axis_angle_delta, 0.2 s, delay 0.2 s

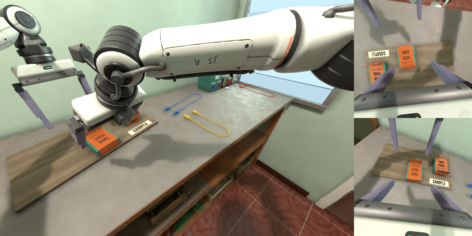R 450 195 153, 37 49 -79, 80 -60 1, 128. L 531 343 151, -12 -17 -98, -80 60 0, 128. Base. Camera 158 -2 388, 83 -2 -56, -2 -100 0

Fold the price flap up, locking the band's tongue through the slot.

done
